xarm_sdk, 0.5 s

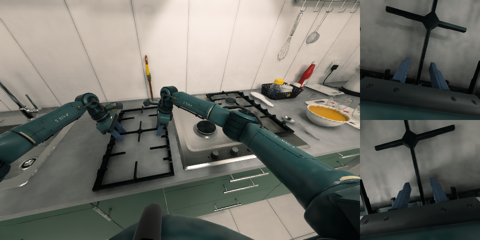R 587 7 29, 0 33 -95, 100 0 0, 44. L 590 187 24, 0 -35 -94, -100 0 0, 44. Base. Head -11 38. Camera 114 -16 452, 77 -15 -62, -19 -98 0
right.set_servo_cartesian([586.7, 6.6, 28.9, 179.9, -19.1, 89.9])
right.set_gripper_position(341)
left.set_servo_cartesian([589.6, 187.4, 24.4, -180.0, -20.7, -90.3])
left.set_gripper_position(342)
base.move(0.0, 0.0, 0.0)
head.move(-10.9, 38.0)

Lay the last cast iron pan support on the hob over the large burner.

right.set_servo_cartesian([587.3, 6.8, 28.2, 179.9, -19.1, 89.9])
right.set_gripper_position(32)
left.set_servo_cartesian([589.5, 187.6, 23.8, -179.9, -20.7, -90.3])
left.set_gripper_position(33)
base.move(0.0, -0.2, 0.0)
